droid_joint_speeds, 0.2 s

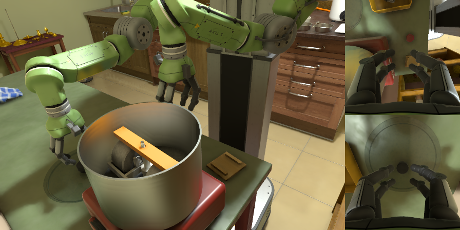R joints 0 17 32 44 143 113 149, 586 -194 80, 0 0 -100, 99 -11 0, 34, tips 18 -25 147, 18 25 146, -18 25 146, -18 -25 146. L joints -31 -33 67 82 112 157 128, 361 33 190, 0 0 -100, -97 25 0, 32, tips 18 24 147, 18 -24 147, -18 -24 147, -18 23 146. Torso joints 815. Base. Camera 801 392 535, -63 -56 -54, -61 78 -10

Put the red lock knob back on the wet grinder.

[0.00, -0.04, 0.12, -0.09, 0.01, -0.01, 0.01, 0.73, 0.000, 0.000, 0.000, 0.000, 0.000, 0.000, 0.000, 0.000, 0.000, 0.000, 0.000, 0.000, -0.14, 0.09, -0.84, 0.35, 0.87, -1.02, 0.93, 0.75, 0.000, 0.000, 0.000, 0.000, 0.000, 0.000, 0.000, 0.000, 0.000, 0.000, 0.000, 0.000, -0.008, 0.000, 0.000, 0.00]
